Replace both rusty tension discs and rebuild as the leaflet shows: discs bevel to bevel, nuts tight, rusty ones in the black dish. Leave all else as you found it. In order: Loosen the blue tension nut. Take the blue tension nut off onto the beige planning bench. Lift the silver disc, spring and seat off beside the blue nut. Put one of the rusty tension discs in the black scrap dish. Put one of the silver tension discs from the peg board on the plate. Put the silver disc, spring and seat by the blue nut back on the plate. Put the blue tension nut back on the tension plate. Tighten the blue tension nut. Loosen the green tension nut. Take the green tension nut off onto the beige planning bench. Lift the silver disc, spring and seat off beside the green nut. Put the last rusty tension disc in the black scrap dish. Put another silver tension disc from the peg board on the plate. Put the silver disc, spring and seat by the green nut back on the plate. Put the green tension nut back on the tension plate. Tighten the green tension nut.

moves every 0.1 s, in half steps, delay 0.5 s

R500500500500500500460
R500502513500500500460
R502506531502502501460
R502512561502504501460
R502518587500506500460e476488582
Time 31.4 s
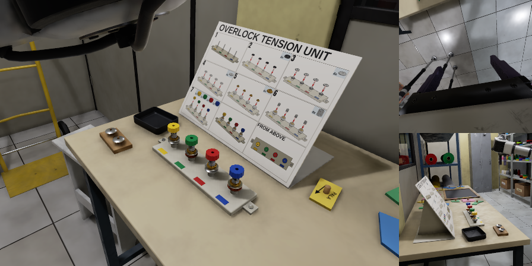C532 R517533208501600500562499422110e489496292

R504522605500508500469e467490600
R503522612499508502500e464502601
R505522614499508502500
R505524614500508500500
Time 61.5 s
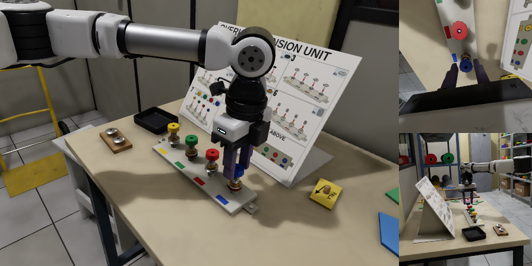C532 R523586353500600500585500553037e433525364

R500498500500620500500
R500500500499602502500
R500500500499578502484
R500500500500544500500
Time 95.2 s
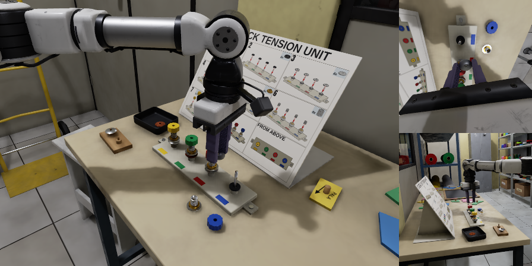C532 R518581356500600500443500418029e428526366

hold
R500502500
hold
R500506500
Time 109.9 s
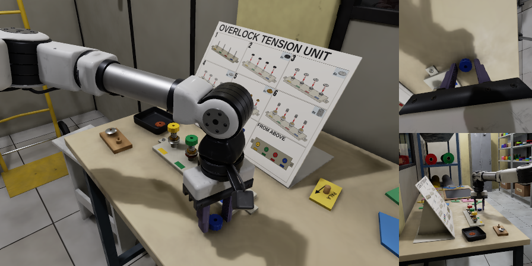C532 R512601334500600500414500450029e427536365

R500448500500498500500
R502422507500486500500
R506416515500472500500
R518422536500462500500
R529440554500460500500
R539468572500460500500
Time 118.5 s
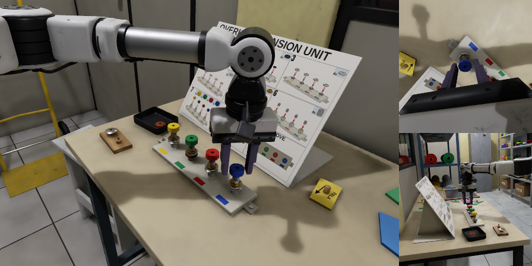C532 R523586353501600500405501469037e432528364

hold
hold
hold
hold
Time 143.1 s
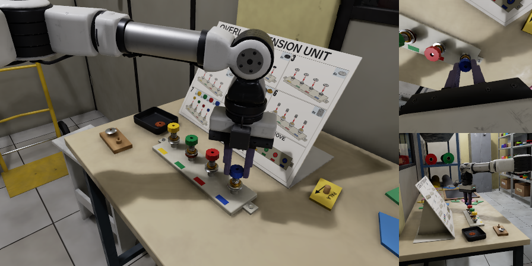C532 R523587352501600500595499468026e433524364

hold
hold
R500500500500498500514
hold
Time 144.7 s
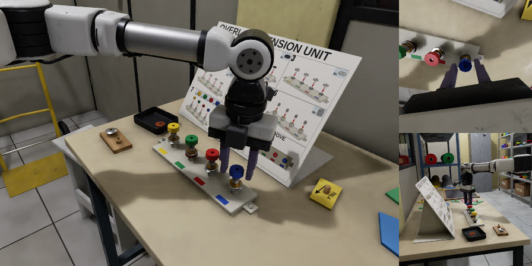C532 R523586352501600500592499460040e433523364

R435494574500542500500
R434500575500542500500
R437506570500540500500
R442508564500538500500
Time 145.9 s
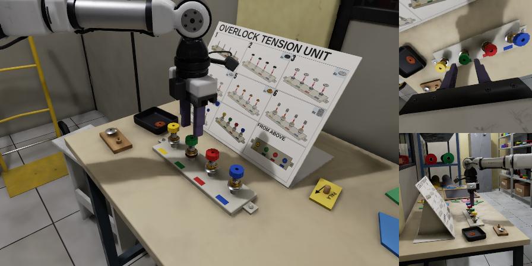C532 R500579379501600499554499416040e409520369

R503538500500518500500
R500538500
R500524500
hold
R500500500
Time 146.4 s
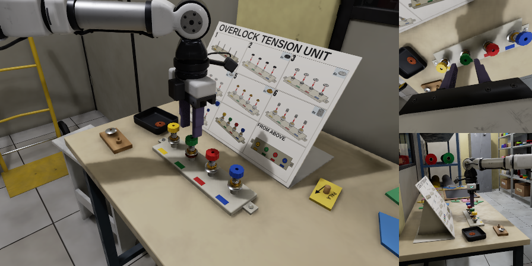C532 R500580379501600500550499414040e409521369

hold
hold
R500500500500500500481
hold
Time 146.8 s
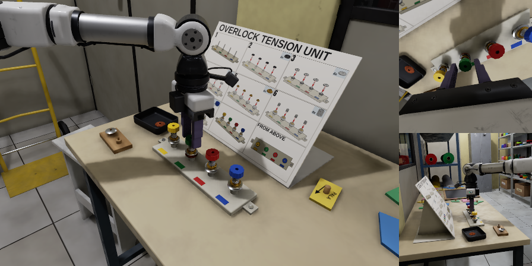C532 R500586379501600500546499411040e410524369

hold
hold
hold
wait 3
R500500500500474500500
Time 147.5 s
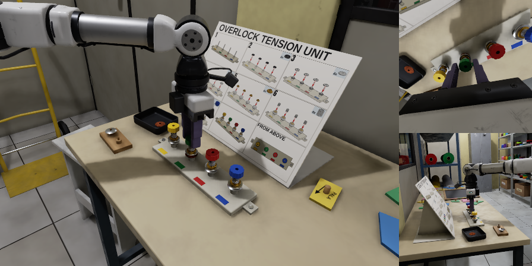C532 R500586379501600500546499411028e409524369

R500500500500442500500
R500500500499410502500
R500500500499390502500
R500500500499380502500
R500500500500376503500
R500500500500376503500
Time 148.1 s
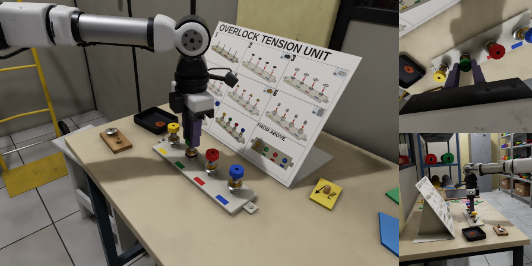C532 R500586379501600500555499417027e409524369

R499500502499376502500e499504502
R499500502499376502500
R499500502499376502500
R497500500499376502500
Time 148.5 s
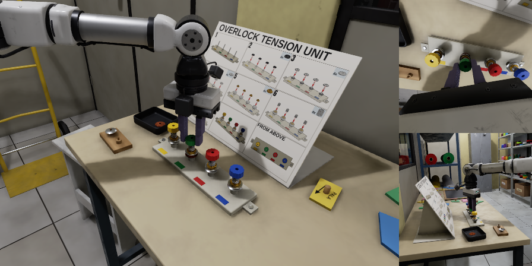C532 R500586379501600499597499478027e410523369

R497500500499376502500
R497500500499376502500
R497500500499376502500
R498500499499376502500
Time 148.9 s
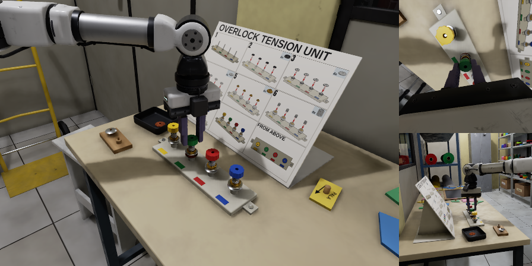C532 R500586379501600500580499560027e410523369

R498500499498376503500e503500500
R498500499498376503500
R498500499499376502500
R498500499499376502500
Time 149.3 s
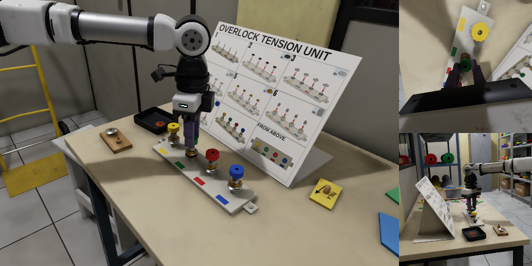C532 R500586379502600500506500600027e409522369

R498500499499376502500
R498500499499376502500e500500500
R498500499499376502500
R498500499499376502500
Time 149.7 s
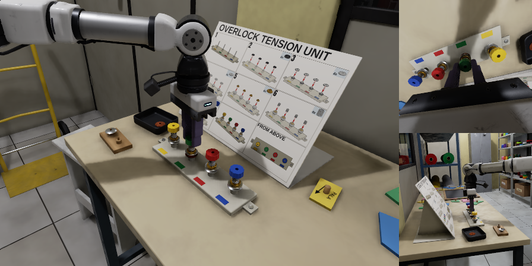C532 R500586379501600500428501570027e410522369

R498500499499380502500
R500500497499398502500
R500500497499422502510e500502500
R500500497499454502500
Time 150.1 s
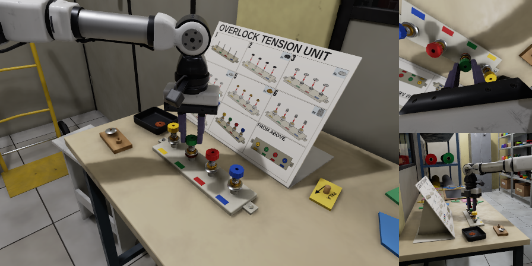C532 R500586379501600500400501490027e409521369

hold
R500500500
hold
hold
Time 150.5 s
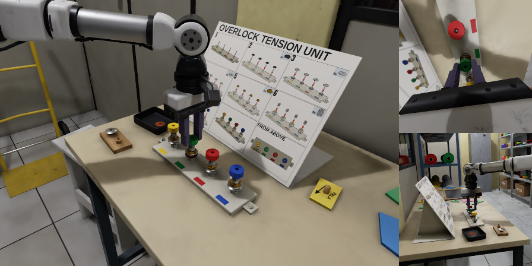C532 R500586379502600500435501424027e409520369

hold
R500500500500526500500
R500500500500556500500
R500500500500590500500
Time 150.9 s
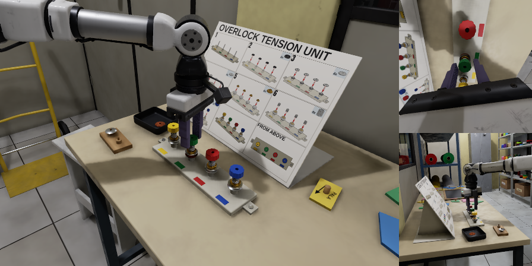C532 R500586379501600500446501416037e409521369

R500500500500610500500
R500500500500620500500
R500500500501624498500
R500500500500624497500
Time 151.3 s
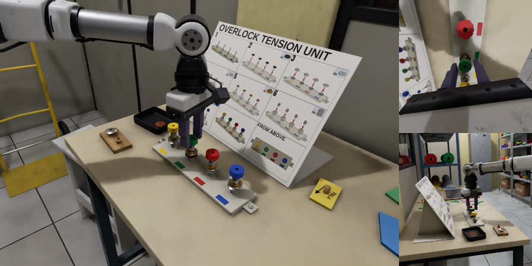C532 R500586379501600500432501427037e410521369

R500500500500624500500
R500500500500624500500e500510500
R500500500501624498500
R499500502500624497500
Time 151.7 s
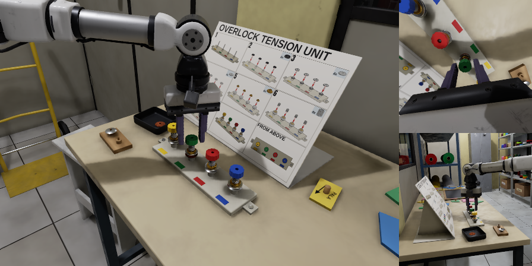C532 R500586379501600500400501498037e410521369

R500498500500624500500
R500500500500624500500
R500500500501624498500
R500500500501624498500
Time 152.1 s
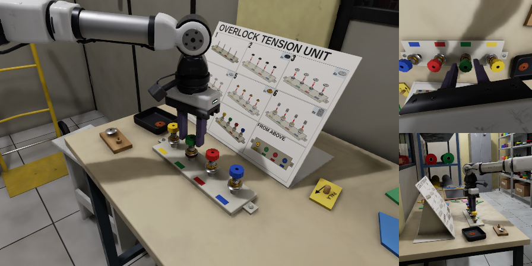C532 R500586379501600500434501575037e409522369

R500500500500624500500
R500500500500624500500
R500500500500624500500
R500500500501624498500
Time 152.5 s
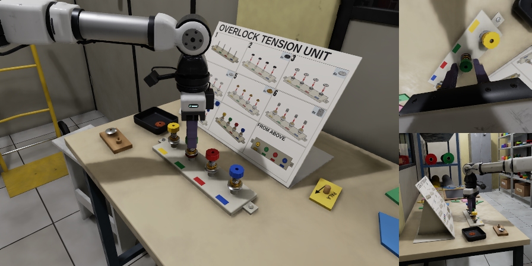C532 R500586379501600500514500599037e409522369

R500500500500624500500e500508500
R500500500500624500500
R501500498500624500500
R500500500500624497500
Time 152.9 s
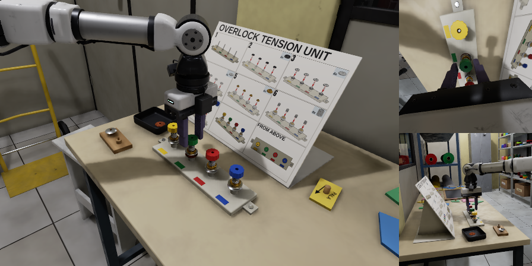C532 R500586379501600500585500553037e410522369

R500500500498620499500
R500500500500602500500
R501500498500578500484
R500500500501544498500
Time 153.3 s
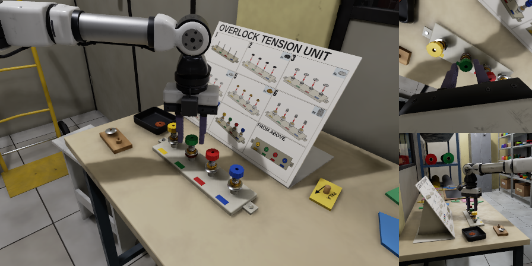C532 R500586379501600500595499470037e410523369

hold
hold
hold
hold
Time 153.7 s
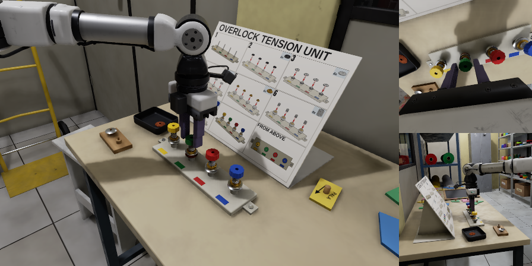C532 R500586379501600499552499415037e410523369

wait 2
R500500500500474500500
R500500500499444502500
R500500500499412502500
R500500500499390502500
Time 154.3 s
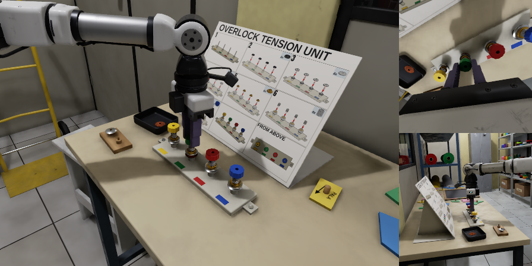C532 R500586379501600500546499411028e409523369

R500500500499378502500e502506501
R500500500499376502500
R499500502499376502500
R499500502500376503500
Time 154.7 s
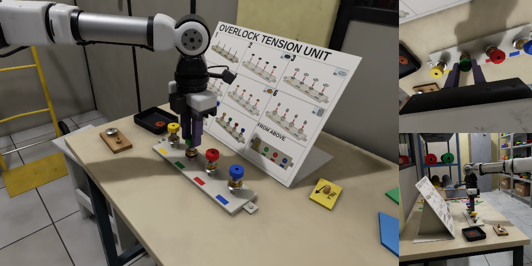C532 R500586379501600500573499432028e409523369

R499500502500376503500
R499500502499376502500
R497500500499376502500
R497500500499376502500
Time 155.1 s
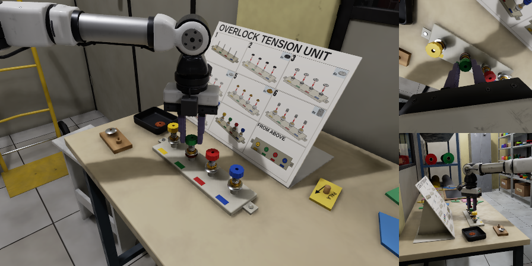C532 R500586379501600499599499510028e409523369

R497500500498376503500
R497500500498376503500e502506501
R497500500498376503500
R497500500499376502500
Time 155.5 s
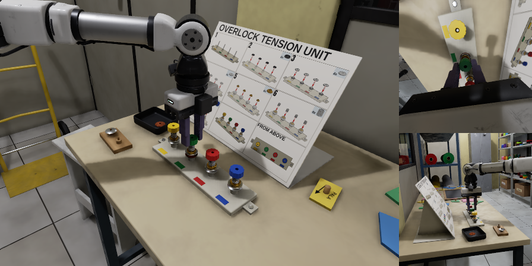C532 R500586379502600500557499582028e409522369

R497500498499376502500
R497500498499376502500
R497500498499376502500
R497500498497376500500
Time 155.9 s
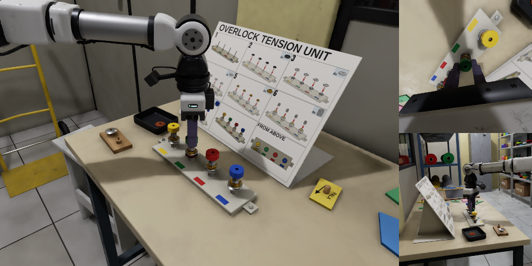C532 R500586379501600500474500597028e410523369

R497500498497376500500
R498500499497376500500
R500500497499376502500
R500500497499380502500
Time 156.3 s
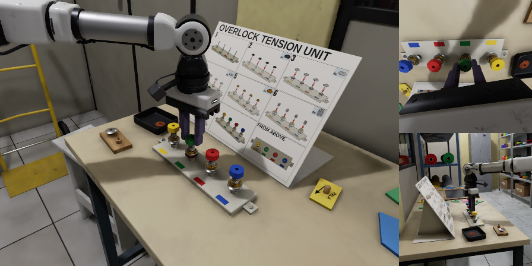C532 R500586379501600501410501543028e410522369

R500500497499398502500
R500500497499422502510
R500500497497456500509
R500500497497482500500
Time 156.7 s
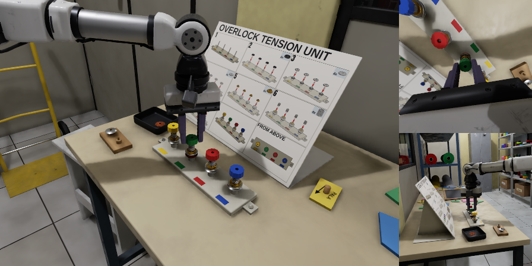C532 R500586379501600500409501459028e410521369

hold
hold
hold
hold
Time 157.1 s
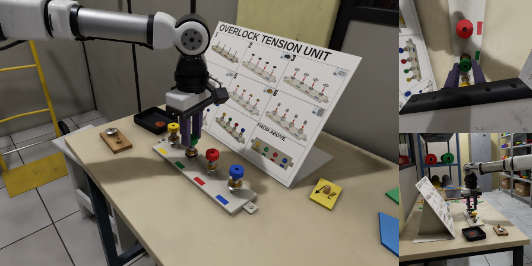C532 R500586379501600501445501417028e409520369

hold
R500500500500528500500
R500500500500558500500
R502500501500588500500
R502500501501608498500e500506500
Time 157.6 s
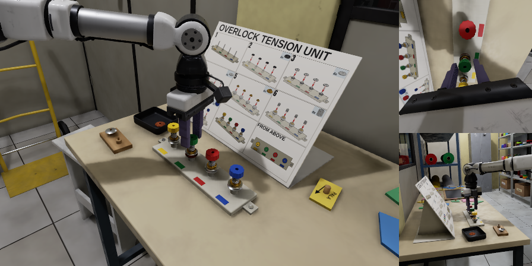C532 R500586379501600500446500416037e410520369

R500500500501620498500
R499500502501624498500
R499498502500624500500
R500500500500624500500
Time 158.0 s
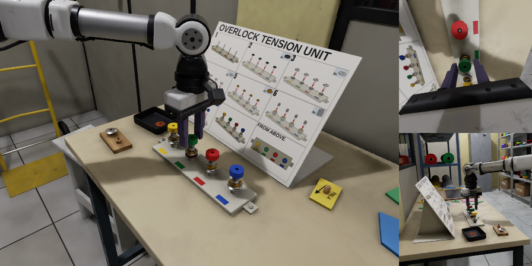C532 R500586379501600499421500439037e410520369

R501500498500624500500
R500500500501624498500
R500500500500624497500e494510501
R500500500498624499500
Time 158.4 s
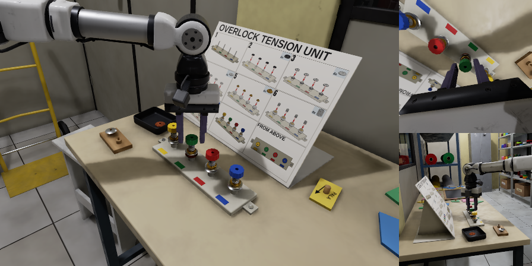C532 R500586379501600500402501519037e410521369

R500500500500624500500
R500502500501624498500
R499500502501624498500
R499500502500624500500
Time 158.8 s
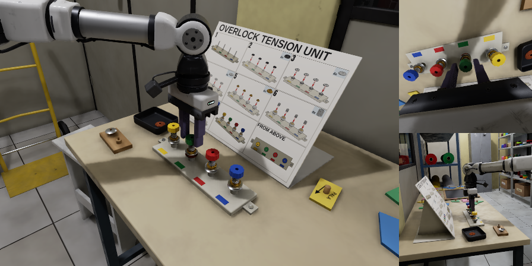C532 R500586379501600500451501587037e410522369

R500500500500624500500e500508500
R501500498500624500500
R500500500501624498500
R500498500501624498500
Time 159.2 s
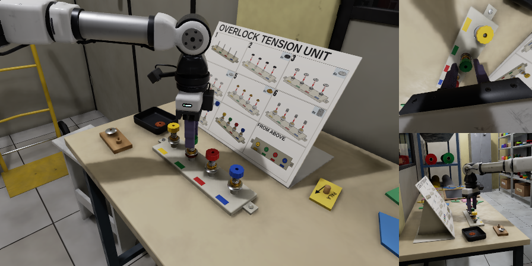C532 R500586379501600500535500594037e409522369

R500500500500624500500
R500500500500624500500
R500500500500624500500
R500500500500620500500
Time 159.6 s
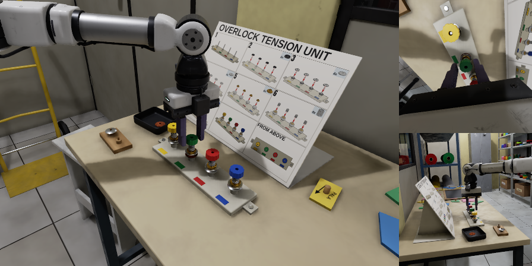C532 R500586379501600500594499534037e410523369

R500500500500602500500
R500500500500578500484
R500500500500544500500
hold
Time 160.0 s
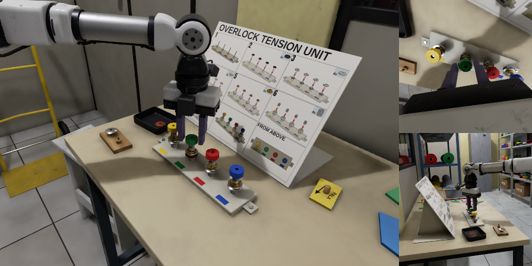C532 R500586379501600500587499450037e409523369

hold
R500500500
hold
hold
